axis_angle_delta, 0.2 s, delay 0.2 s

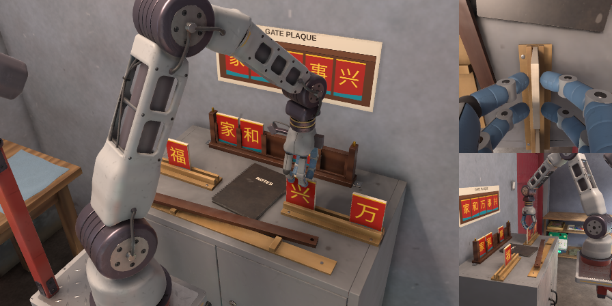R 714 -200 122, 0 0 -100, 100 0 0, 10, tips 18 -14 146, 18 13 147, -18 13 147, -18 -15 146. Base. Camera -154 -545 837, 70 44 -56, 50 -86 -6

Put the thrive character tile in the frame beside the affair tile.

position: 0.0 0.0 -0.6; rotation: -0.39 -0.92 -0.07 0.2; gripper: 0.0; thumb: 0.0 1.6 -0.6; index: 0.0 -2.4 -1.1; middle: 0.0 -2.3 -1.1; ring: 0.0 2.3 -1.0
base: 0.0 0.0 0.0
